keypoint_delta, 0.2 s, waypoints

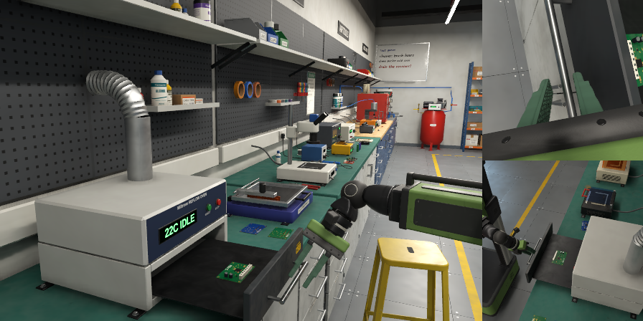R 149 469 888, -56 81 -17, -80 -48 36, 32. Camera 481, 0 18 98, 100 0 0

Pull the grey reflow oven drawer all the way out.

R500488500499499500499499500
